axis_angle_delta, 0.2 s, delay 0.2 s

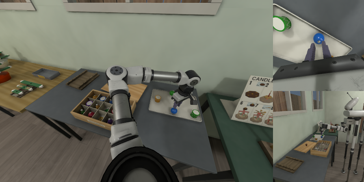R 642 -235 85, 0 1 -100, -52 86 1, 22. Base. Camera 252 6 582, 71 5 -70, 8 -100 0

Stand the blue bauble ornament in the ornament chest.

position: -0.1 0.2 -1.3
base: 0.0 0.0 0.0
